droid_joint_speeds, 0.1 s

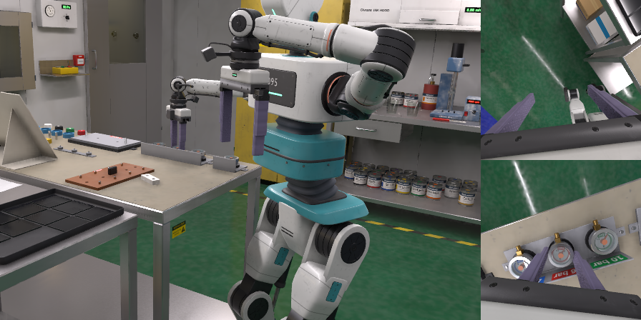R joints 112 130 -107 98 -104 93 147, 130 -661 42, 0 0 -100, -5 100 0, 59. L joints 125 51 -101 113 -64 97 -119, 382 219 271, 0 0 -100, 0 -100 0, 128. Torso joints 362. Base. Camera 952 1119 512, -52 -82 -25, -85 52 5

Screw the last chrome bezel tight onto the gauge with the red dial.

[0.19, 0.04, -0.03, 0.00, -0.11, 0.13, -0.47, 0.46, 0.00, 0.00, 0.00, 0.00, 0.00, 0.00, 0.00, 0.00, -0.001, 0.000, 0.000, 0.00]
